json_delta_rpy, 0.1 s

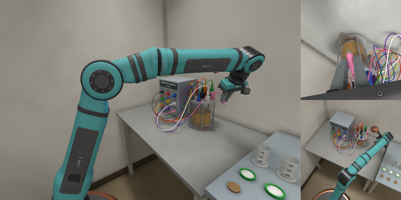R 846 99 1010, 2 47 -88, -100 1 -1, 12. Base. Camera 345 -469 1251, 19 93 -31, 97 -22 -7

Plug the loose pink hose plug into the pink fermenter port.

{"arm": {"position": {"x": 9.8, "y": 12.5, "z": 7.5}, "rotation": {"roll": 4.1, "pitch": 0.0, "yaw": -0.1}, "grip": 0.00}}
